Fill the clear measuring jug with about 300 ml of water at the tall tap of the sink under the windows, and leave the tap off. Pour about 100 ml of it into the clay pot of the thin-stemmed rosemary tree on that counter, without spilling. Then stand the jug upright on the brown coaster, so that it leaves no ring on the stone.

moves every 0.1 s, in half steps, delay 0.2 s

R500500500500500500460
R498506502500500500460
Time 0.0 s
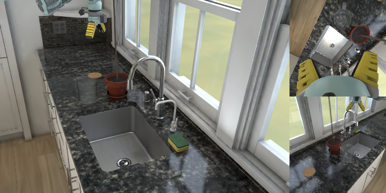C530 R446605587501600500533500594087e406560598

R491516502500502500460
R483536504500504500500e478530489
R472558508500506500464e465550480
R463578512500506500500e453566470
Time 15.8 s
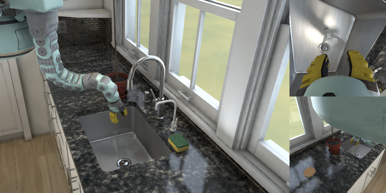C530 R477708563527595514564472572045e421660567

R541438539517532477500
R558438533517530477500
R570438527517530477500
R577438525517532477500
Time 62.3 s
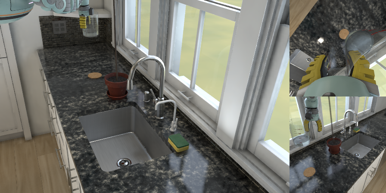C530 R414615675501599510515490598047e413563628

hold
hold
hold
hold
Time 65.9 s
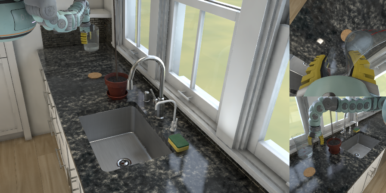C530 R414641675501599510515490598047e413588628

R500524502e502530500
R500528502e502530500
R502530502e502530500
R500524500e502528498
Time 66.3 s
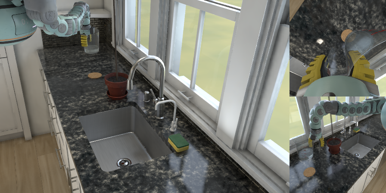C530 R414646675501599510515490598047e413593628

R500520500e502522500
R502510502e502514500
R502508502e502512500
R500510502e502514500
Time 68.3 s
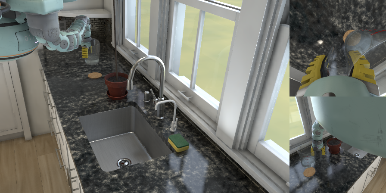C530 R414665675501599510515490598047e413611628

R500522500e502526500
R500514502e502518500
R502516502e502520500
R502516502e502520500
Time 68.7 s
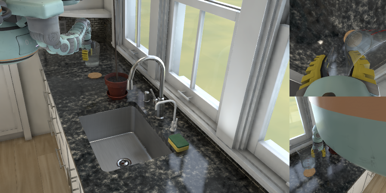C530 R414669674501599510515490598047e413615628

R500514500e502524500
R500516502e502522500
R502520500e504522501
Re502520500
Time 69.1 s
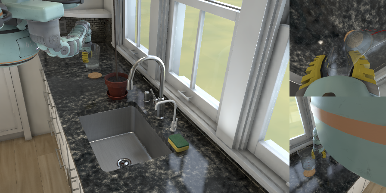C530 R414672675501599510515490598047e413620628

R500514502e502518500
R500516502e502518500
R500516500e502522502
R502508502e502516500
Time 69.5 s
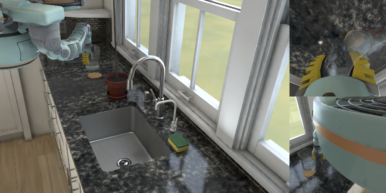C530 R414677674501599510515490598047e413623628

R500512502e504514501
R500518502e504518501
R502522500e502532500
R500520502e502526500
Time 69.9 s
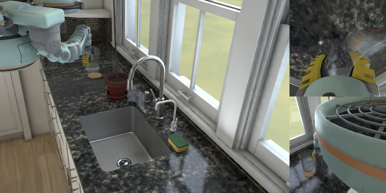C530 R414679675502599510515490598047e413626628

R500518502e502522500
R500514502e502518500
Re502514500
Re502508500
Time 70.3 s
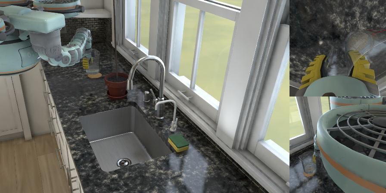C530 R414683675501599510515490598047e413630628

hold
hold
hold
R503500503
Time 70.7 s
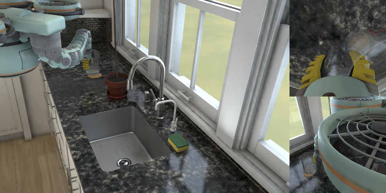C530 R414684675501599510515490598047e413631628

R507502508
R510508510
R512510513
R512514513
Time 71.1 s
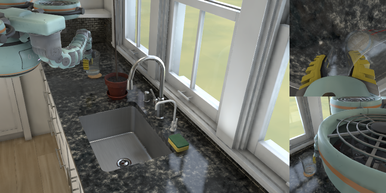C530 R415684675501599510515490598047e413630629

R512514513502502498500
R508508510
R507504508
R503502505
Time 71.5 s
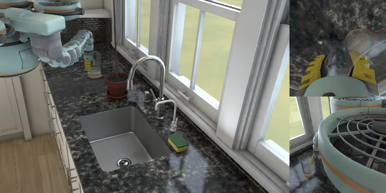C530 R417688677502599510516490598047e413629632

hold
R502498502
hold
hold
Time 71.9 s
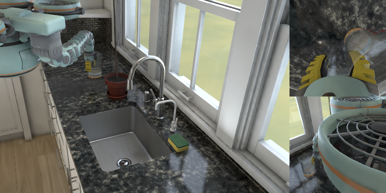C530 R417688678502599510516489598047e413629632

hold
hold
R499498504
hold
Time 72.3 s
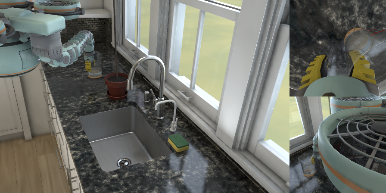C530 R417688678502599510516489598047e413629632

hold
hold
hold
R501502504
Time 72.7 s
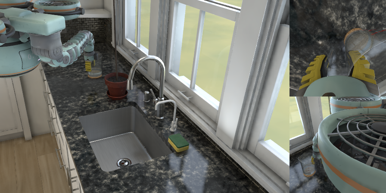C530 R417688678502599510516489598047e413629632

R501506504
R500508502
R502506502
R502508502
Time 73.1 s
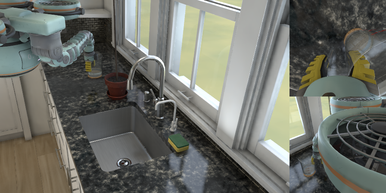C530 R417689678502599510516489598047e412630632

R500498500
hold
hold
hold
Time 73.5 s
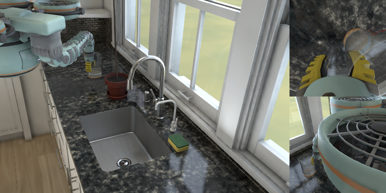C530 R417689678502599511516489598047e413630632

hold
hold
R501500504500500500536
hold
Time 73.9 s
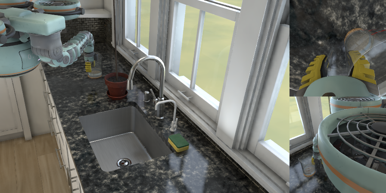C530 R417689678502599511516489598047e413630632

hold
hold
hold
hold
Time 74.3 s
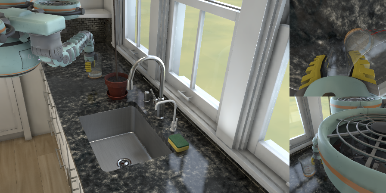C530 R417689678502599510516490598059e412630633

hold
hold
hold
hold
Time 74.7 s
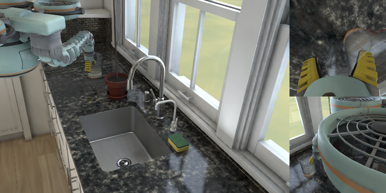C530 R417689679502599511516489598086e412630633

R500500498
R500492498
R500482498
R500464500
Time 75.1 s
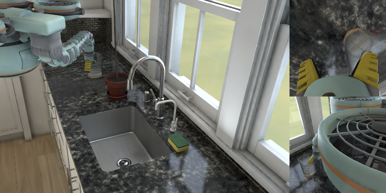C530 R417689678502599510516489598086e412629633

R498450498
R498434491
R498424481
R495418474500500502500
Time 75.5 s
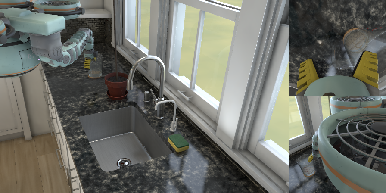C530 R417681678502599511516489598086e414624631

R493420466
R494430462
R493444464
R495462474
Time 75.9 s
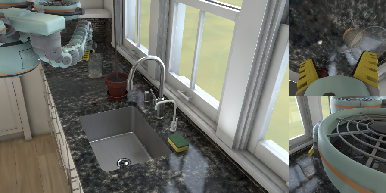C530 R416664671502599511516489598086e416621626

R497478483
R499488494
R500496498e510476494
hold
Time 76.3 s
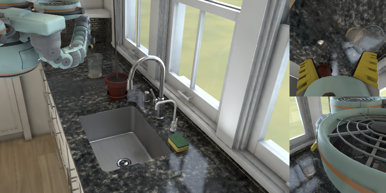C530 R415658667502599511516489598086e417617623

hold
hold
hold
hold
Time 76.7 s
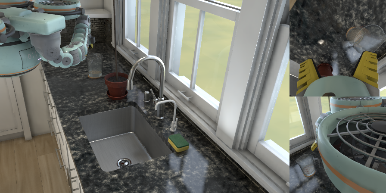C530 R415658667502599510516490598086e418615622

hold
hold
hold
hold
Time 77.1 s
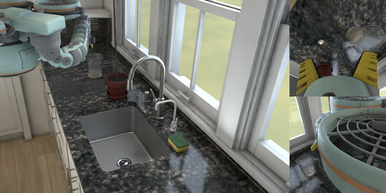C530 R415658667502599510516490598086e418615622

hold
hold
hold
hold
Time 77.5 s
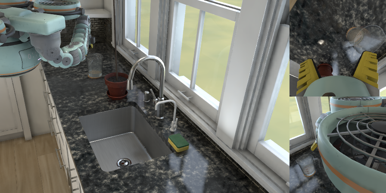C530 R415658667502599510516490598086e418615623

hold
hold
hold
hold
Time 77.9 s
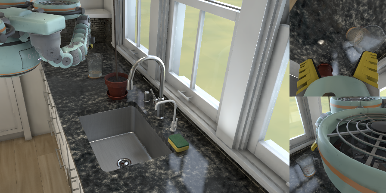C530 R415658667502599510516490598086e418615623

done
